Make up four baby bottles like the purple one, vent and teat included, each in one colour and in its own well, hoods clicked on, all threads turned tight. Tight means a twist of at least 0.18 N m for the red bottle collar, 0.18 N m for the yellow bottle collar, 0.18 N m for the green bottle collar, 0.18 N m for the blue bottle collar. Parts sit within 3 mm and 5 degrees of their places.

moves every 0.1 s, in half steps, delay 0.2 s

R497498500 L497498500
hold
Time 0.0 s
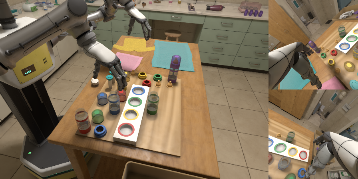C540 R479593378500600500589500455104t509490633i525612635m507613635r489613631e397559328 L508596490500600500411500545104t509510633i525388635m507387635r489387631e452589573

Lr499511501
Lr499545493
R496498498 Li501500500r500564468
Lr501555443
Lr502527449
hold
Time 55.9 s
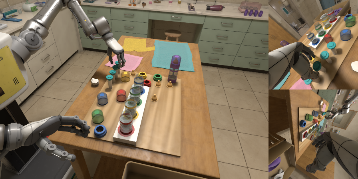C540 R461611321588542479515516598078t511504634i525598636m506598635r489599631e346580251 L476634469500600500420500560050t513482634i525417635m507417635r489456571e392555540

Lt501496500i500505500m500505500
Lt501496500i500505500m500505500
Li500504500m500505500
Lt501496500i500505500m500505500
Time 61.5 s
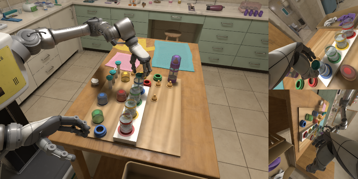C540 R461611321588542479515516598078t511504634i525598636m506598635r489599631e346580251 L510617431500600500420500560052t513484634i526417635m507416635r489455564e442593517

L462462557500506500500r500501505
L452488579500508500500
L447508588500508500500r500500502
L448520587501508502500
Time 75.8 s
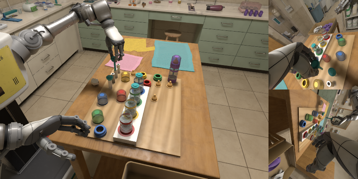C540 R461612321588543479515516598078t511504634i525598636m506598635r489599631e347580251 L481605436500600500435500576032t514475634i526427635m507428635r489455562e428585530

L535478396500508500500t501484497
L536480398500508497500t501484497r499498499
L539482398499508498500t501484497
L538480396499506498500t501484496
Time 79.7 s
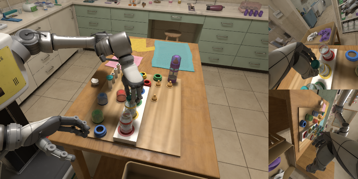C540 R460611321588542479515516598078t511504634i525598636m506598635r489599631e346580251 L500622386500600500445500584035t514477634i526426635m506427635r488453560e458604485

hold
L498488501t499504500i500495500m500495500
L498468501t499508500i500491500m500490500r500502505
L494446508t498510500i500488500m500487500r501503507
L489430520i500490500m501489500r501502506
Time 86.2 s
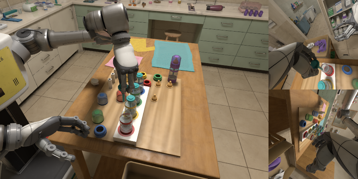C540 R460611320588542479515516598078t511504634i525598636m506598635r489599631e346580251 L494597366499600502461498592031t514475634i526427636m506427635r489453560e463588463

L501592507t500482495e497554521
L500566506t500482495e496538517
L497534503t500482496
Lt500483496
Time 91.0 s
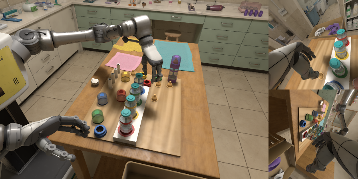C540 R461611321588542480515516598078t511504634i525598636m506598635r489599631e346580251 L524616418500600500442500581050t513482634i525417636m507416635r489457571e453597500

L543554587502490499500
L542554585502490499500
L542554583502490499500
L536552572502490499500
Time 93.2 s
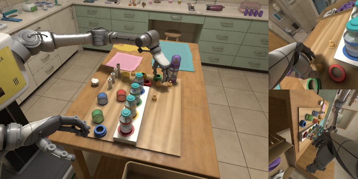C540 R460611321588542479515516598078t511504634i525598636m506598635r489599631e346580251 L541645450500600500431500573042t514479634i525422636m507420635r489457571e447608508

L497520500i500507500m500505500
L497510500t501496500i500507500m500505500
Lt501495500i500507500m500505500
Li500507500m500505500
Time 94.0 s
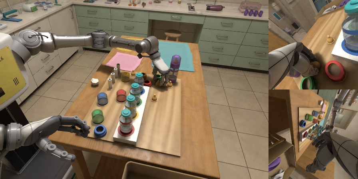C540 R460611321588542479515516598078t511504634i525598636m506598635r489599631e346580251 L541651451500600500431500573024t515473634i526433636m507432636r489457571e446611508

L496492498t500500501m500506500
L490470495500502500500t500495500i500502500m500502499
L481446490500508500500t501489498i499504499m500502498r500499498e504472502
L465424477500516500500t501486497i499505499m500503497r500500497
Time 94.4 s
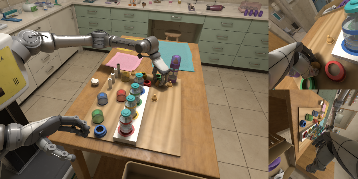C540 R461611321588542479515516598078t511504634i525598636m506598635r489599631e346580251 L541650450500600500431500573024t514475635i526434635m507437636r489457571e446610508

L451412468500522500500t501490498r500500497
L445406463500526500500t500491498r500500497
L442406463498526501500t500490497i499505498m500505497r500500497
L442406463498526501500t501489497i499506498m499506497r500500497
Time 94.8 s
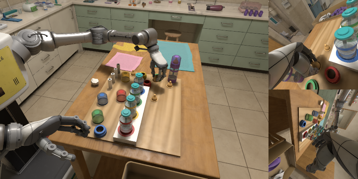C540 R460611321588542479515516598078t511504634i525598636m506598635r489599631e346580251 L533634445501600500441500581020t515472634i525435636m507436635r489457568e446602510

L441412461500528503500t500489497r500499497
L437432457501532502500t501487497i499507498m499507498r500499497
L432456455500532500500t501487497r500499497
L441484461498528501500t500487497m500506498r500499497
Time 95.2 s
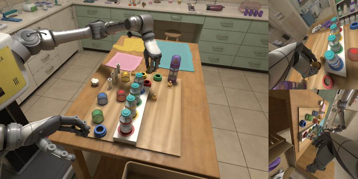C540 R460611321588542479515516598078t511504634i525598636m506598635r489599631e346580251 L521616437500600500458500591019t515471634i525436635m506437635r489456564e447595510

L455502473500522503500t500487497
L474508485500512503500t500487497r500499499e505502493
Lt500490498i500505499m500505498r500499499e502496499
Lt499492498i500504499m500504498
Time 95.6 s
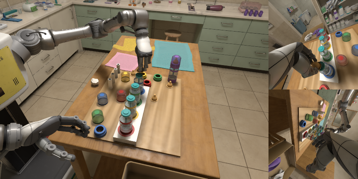C540 R460611321588542479515516598078t511504634i525598636m506598635r489599631e346580251 L510613430500600501476499597018t515471634i525436635m506437635r489455561e447595510

Lt499492498
L499498498498500501500t499492498
L499500498494500502500t499492499
L502502499491500505500t499491498m500504499
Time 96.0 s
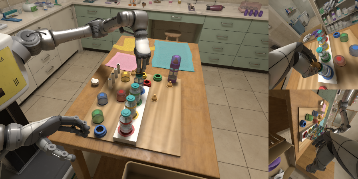C540 R460611321588542479515516598078t511504634i525598636m506598635r489599631e346580251 L510614430500600500476500597018t515471634i526437635m507437635r489454560e447594510

L501506502t499491498
L500508500497500503500t499491498
L497510500t499491498
L497512500t499491498
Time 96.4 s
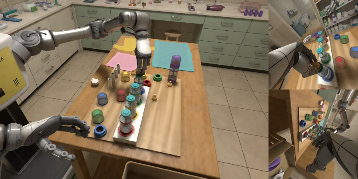C540 R461611321588542479515516598078t511504634i525598636m506598635r489599631e346580251 L510615429497600496476504597018t515471634i526437635m507437636r489454560e447596510

L497510500t499491498
Lt499491498
Lt499491498m500505498
Lt499490497
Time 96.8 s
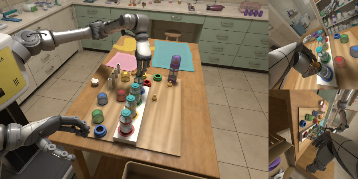C540 R460611321588542479515516598078t511504634i525598636m506598635r489599631e346580251 L510617429497600495476504597018t515471634i526436635m507437636r489454560e446597510

Lt499492498m500504498
L498500501500502500500t500497500i500501500m500501500
Lt500501500i500499500m499500500
Lm500499500
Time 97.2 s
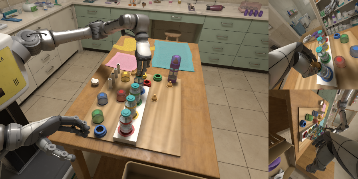C540 R460611321588542479515516598078t511504634i525598636m506598635r489599631e346580251 L510617429497600496477504597019t515471634i526436636m507437636r489454560e446597510

Lt500501500i500499500m500499500
Lt500501500i500499500m500499500
L496496501t499503500i500497500m500497500
L496480501t499507500i500491499m500491499r500501503
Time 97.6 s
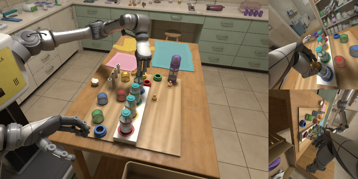C540 R461611321588542479515516598078t511504634i525598636m506598635r489599631e346580251 L510617429497600496477504597022t515472634i526434636m507435636r489454560e446597510

L497462503t498509500i500488500m500486499r500502506
L496444514502498499500t498510500i500487500m500485499r500503507
L492436531i500490500m500489500r500502507
L487458561502500499500r500501505
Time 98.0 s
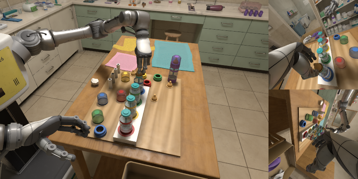C540 R461611321588542479515516598078t511504634i525598636m506598635r489599631e346580251 L510610430497600496477503597043t513481634i526423635m507422635r489456565e447594510

L484490585t500501500r500500504
L485530587502500499500t500498500
L486556578
L488570571503500500500
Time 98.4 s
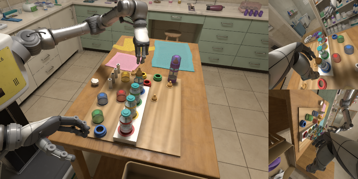C540 R460611321588542480515516598078t511504634i525598636m506598635r489599631e346580251 L507608446498600497476503597051t513484634i526417635m507417635r489457571e439591519

L486572570503500500500t500499500
L486570570503500497500
L486570570e457504539
L485568568
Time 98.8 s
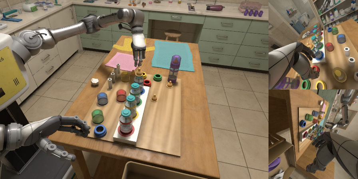C540 R461611321588542480515516598078t511504634i525598636m506598635r489599631e346580251 L505623461499600498476501597050t513482634i526417635m507417635r489457571e429594529

L486566567503500500500
L487556553
L492538536
L494518518
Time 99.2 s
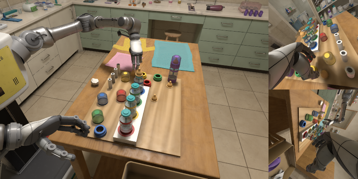C540 R461611321588542479515516598078t511504634i525598636m506598635r489599631e346580251 L503638475500600499477501597050t513482634i526417635m507417635r489457571e421595536

L497504505502500499500
hold
L497498497
L497500497t500498500i500501500m500502500
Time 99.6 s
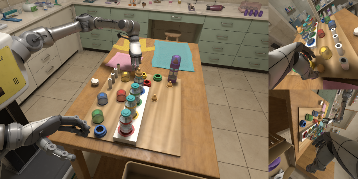C540 R461611321588542479515516598078t511504634i525598636m506598635r489599631e346580251 L503640478500600500477500597050t513482634i526417635m507417635r489457571e419595537

L497516497t501495500i500504500m500505500
L497532497
L499540498t501495500i500504500m500505500
L497536500t501496500i500504500m500505500
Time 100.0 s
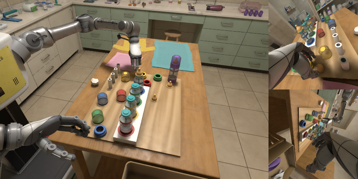C540 R461611321588542479515516598078t511504634i525598636m506598635r489599631e346580251 L503645477500600500477500597041t514478634i526421635m507421635r489457571e420597536

L497528500t501496500i500504500m500505500
L496518498t501496500i500504500m500505500
L497510500t501496500i500504500m500505500
Lt501496500i500504500m500505500
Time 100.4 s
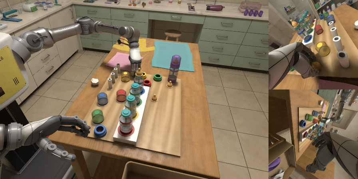C540 R461611321588542479515516598078t511504634i525598636m506598635r489599631e346580251 L503651477500600500477500597033t515474634i526425635m507426635r489457571e419600536

L499498498t501496500i500504500m500505500
Lt501496500i500504500m500505500
Lt500499500i500504500m500505500
Lt500501500i500504500m500500499
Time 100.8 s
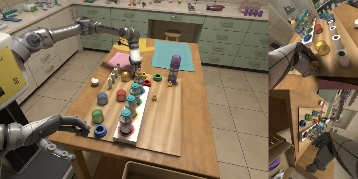C540 R461611321588542479515516598078t511504634i525598636m506598635r489599631e346580251 L503651477500600500477500597023t515470634i526430635m507432636r489457571e420600536

Li500504500m500499499
L496494498i500504501
L496472493t500496499i499500500m500502500
L498446483t501491498i499501499m500505499r500499498
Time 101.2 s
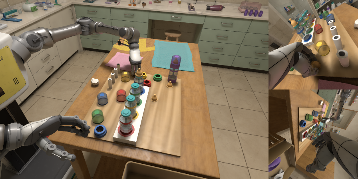C540 R461611321588542479515516598078t511504634i525598636m506598635r489599631e346580251 L503651477500600500477500597024t515472634i526433636m507431635r489457571e419600536

L499424462500498500500t501492498m500504499r500500497
L499412443500496500500t500493499i499503499r500500497e527476482
L500412429500494500500t500493499i499504499m500503499r500500497e534478476
L500416423500494500500t500492499i499505499m499504499r500500497
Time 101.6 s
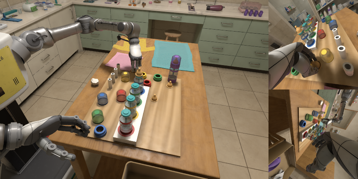C540 R461611321588542479515516598078t511504634i525598636m506598635r489599631e346580251 L503635468500600500475500597021t515470634i525432635m507433635r489457568e422596534

L500418423500494500500t500492498r500500497
L500420423500494500500t500491498i500505499m500505499r500500497
L499420422499494498500t500490497i500506498m500505498r500499497
L499422422499496498500t500490498r500499497
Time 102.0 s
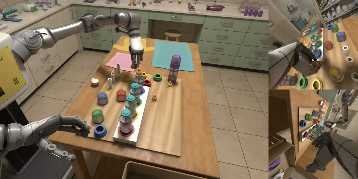C540 R461611321588542479515516598078t511504634i525598636m506598635r489599631e346580251 L503618452500600501470499595019t515469634i526433635m507434635r489456565e431592528

L499430416500496500500t500490498m500505498r500499497
L501442409500494500500t500490498r500499498
L500470402499492498500t500489497r500499498
L499496395499492498500t500489497m499505498r500498499
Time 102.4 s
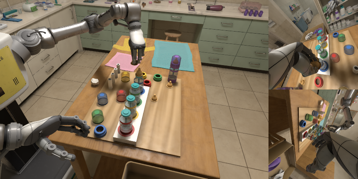C540 R461611321588542479515516598078t511504634i525598636m506598635r489599631e346580251 L504605436500600501467499594018t515469634i526434635m507435635r489455561e442590516

L501522397499492498500t500488497i499505499m499506498
L500538405499494498500t500488497
L498542428499496498500t500488497i499506499
L498536454499496498500t500488497i499506498m500506498
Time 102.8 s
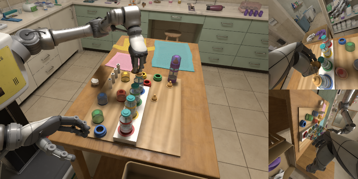C540 R461611321588542479515516598078t511504634i525598636m506598635r489599631e346580251 L505608414500600501462499592017t516468634i526434635m506435635r489453560e451593503

L497522479t500488497
Lt499488497e502504496
Lt499488496
Lt499488496
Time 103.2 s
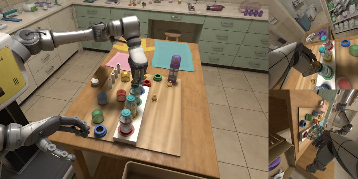C540 R460611321588542479515516598078t511504634i525598636m506598635r489599631e346580251 L505614407500600500460500592017t516468634i526435635m507435635r489453560e453596500

Lt499488497
Lt499488497
L498498504t499488497
Lt499488497
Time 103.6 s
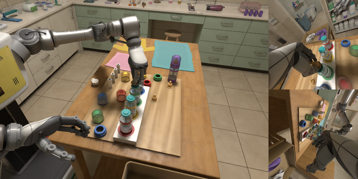C540 R460611321588542479515516598078t511504634i525598636m506598635r489599631e346580251 L505614407500600500460500592016t516468634i526435635m507435635r489453560e453596500

Lt499488497
Lt499488497
Lt498488497
Lt498488497
L500500500t498488497
Lt498488496m500506497
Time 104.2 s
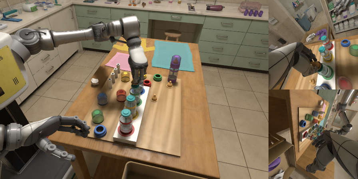C540 R460611321588542479515516598078t511504634i525598636m506598635r489599631e346580251 L505614408500600500460500592016t516468634i526435635m507435635r489453560e452596500

L500504500t498488496
L497506500t498488497
L497510500t498488497
L498514501t498488497
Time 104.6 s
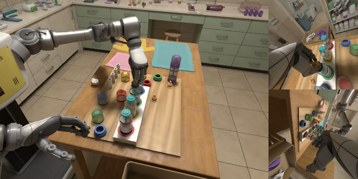C540 R460611321588542479515516598078t511504634i525598636m506598635r489599631e346580251 L505615408500600500460500592016t516468634i526435635m507436635r489453560e452597500

L498512501t498488497
Lt498488497
Lt498488497
L497502500t497488497
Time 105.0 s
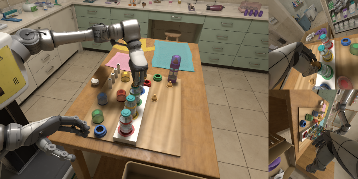C540 R460611321588542479515516598078t511504634i525598636m506598635r489599631e346580251 L505617408501600500460500592016t516468634i526435635m507436635r489453560e452598500

Lt497488497
Lt499494498i500502499m500503499
L498500501498502501500t500500499i500500501m500500501
Lt500501500i500499500m500499500
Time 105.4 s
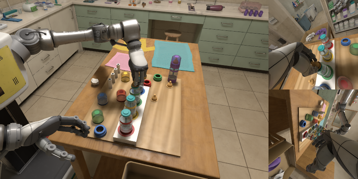C540 R460611321588542479515516598078t511504634i525598636m506598635r489599631e346580251 L505617407501600500460500592016t516468634i526435635m507436635r489453560e452598500

L498500501500500500500
Lt500501500i500499499m500499499
Lt500501500i500499500m500499500
L497488500t499505500i500494500m500495500
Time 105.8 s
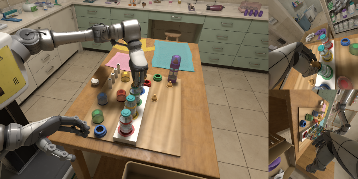C540 R460611321588542479515516598078t511504634i525598636m506598635r489599631e346580251 L505617407500600500461500592020t515470634i526433635m507434635r489453560e452598500

L497470500t499508500i500490500m500488500r500502505
L504454505500496500500t498510500i500488500m500486500r500503507
L516444515502492499500t498510500i500489500m500487500r500503507
L535460531505486496500t499505500r500501506
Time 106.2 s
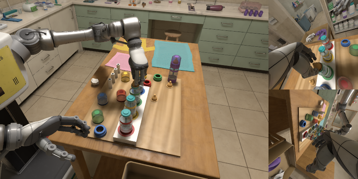C540 R461611321588542479515516598078t511504634i525598636m506598635r489599631e346580251 L506612408500600500460500591037t514477634i526424635m507423635r489455564e453595499

L557490548506478492500i500496500
L575512560506472492500r500500503
L579520564506470492500m499500500
L578520563508468491500
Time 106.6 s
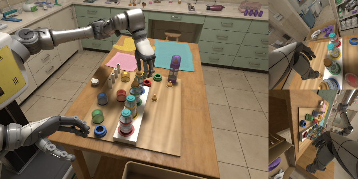C540 R460611321588542479515516598078t511504634i525598636m506598635r489599631e346580251 L517608417503600504446499584049t513482634i526417635m507416635r489456570e453592500

L578520563509468489500
L576520561509470489500
L578520563509470489500e510498487
L578520563508470491500
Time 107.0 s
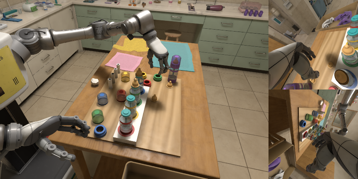C540 R460611321588542479515516598078t511504634i525598636m506598635r489599631e346580251 L534613430507599511429498570049t513482634i526417635m506416635r489457571e453593499

L579518561508470491500
L574528558509470489500
L566542552509472489500
L548562538506480492500
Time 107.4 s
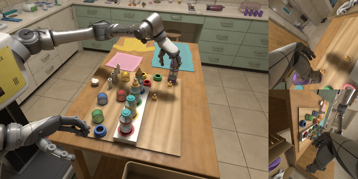C540 R460611321588542479515516598078t511504634i525598636m506598635r489599631e346580251 L551618444509598518415498552049t513482634i526417635m506416635r489457571e455593495

L523584520
L505588506
L497570500
L497542500
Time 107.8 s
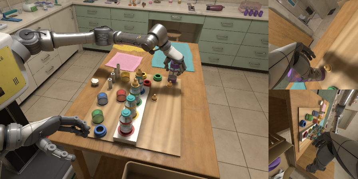C540 R461611321588542479515516598078t511504634i525598636m506598635r489599631e346580251 L558634449510597522410499545049t513482634i526417635m506416635r489457571e455601493

L497518500
hold
hold
hold
